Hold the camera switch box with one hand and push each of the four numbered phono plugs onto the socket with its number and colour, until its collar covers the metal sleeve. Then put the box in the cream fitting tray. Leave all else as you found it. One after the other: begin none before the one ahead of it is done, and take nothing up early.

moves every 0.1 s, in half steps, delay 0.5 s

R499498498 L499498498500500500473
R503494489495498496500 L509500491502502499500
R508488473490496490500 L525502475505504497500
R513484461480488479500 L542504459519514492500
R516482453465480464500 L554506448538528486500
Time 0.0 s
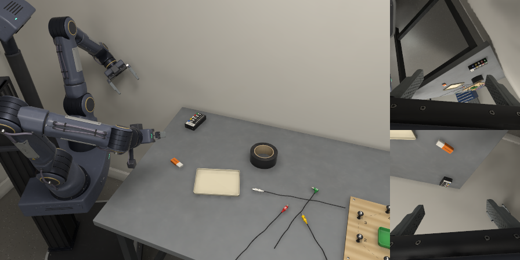C539 R445699488523561576403519514110e359635440 L402725623560567455579459545110e351633594

R515484456452474458500 L556506447552540483500
R514486458445472457500 L549506455559544484500
R513486461445470461500 L540506465560546486500
R513486461445466461500 L537506468560548488500
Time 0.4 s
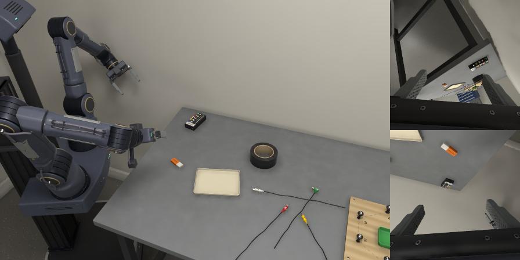C539 R446697485524564573404525510110e358635440 L406726619559567456580457541092e350633593

R513486461444462464500 L534506470561552490500
R512486464443458467500 L531504474560554493500
R513484461444456469500 L530504475556554495500
R515482460443454470500 L531504474557558496500
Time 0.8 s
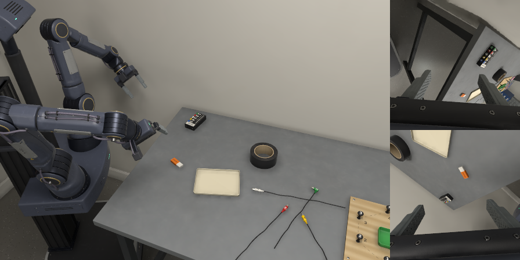C539 R450694475533578554417551478110e354635441 L417728609556576467580440497083e345632586

R514480458443456474500 L530504475554560498500
R514478458442458477500 L530504475550560500500
R516478457447462481500 L530504475547562499500
R515478456451466485500 L530504475547566502500
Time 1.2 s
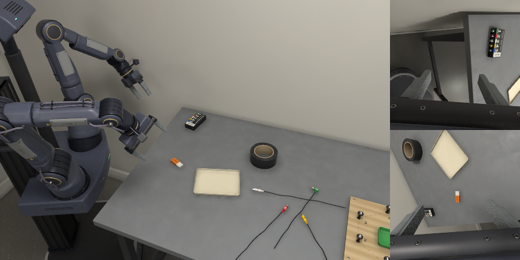C539 R453691467543585530444551435110e351635440 L425729603550585482563450441083e341632583

R512480459463476490500 L529502473545568503500
R511482465477488494500 L529502473543568504500
R507488476490496499500 L529504473541568505500
R503494489497498499500 L531504474540570506500
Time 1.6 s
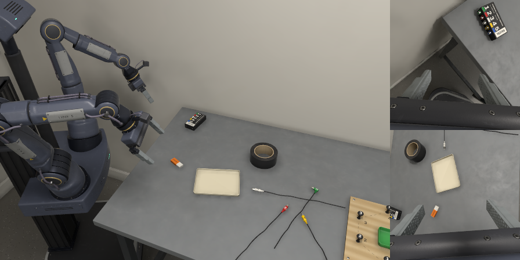C539 R456687458553585509479523405110e349635440 L432730597546589495527481406083e343632586

L533504473541572508500
L531504474541570509500e559530563
L530504472542568511500
L531504474541566512500
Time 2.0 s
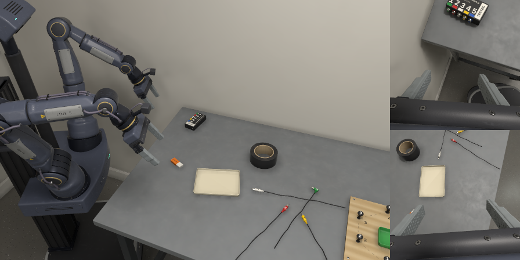C539 R459683450557582498495501400110e348635440 L438731591543590502477513404083e348633594

L533504473542566514500
L535506472544566517500
L536506469544566522500
L537508468543564525500
